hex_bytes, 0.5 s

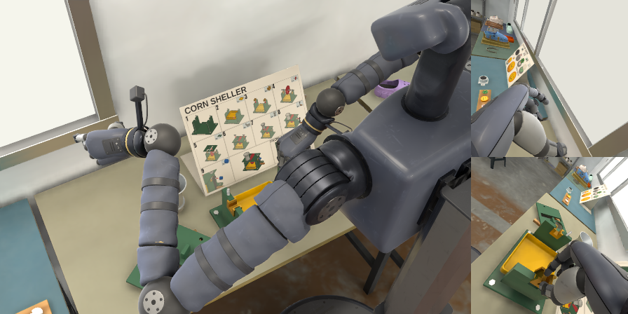R 165 1099 893, 0 100 -1, -87 0 -49, 4, tips 15 32 124, 16 58 126, 6 44 74, -10 40 66, -21 39 59. L -305 851 805, -35 53 77, 91 0 41, 51, tips 15 -2 125, 15 -93 125, 6 -44 74, -10 -40 66, -22 -39 60. Base. Camera 2071, 1 76 65, 100 -1 0

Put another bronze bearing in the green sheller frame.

804802988800800800FFF8088607F58097A87E780080080080080080080080080080080080080080080076A800800800800800800800800800800800800800800800800800800
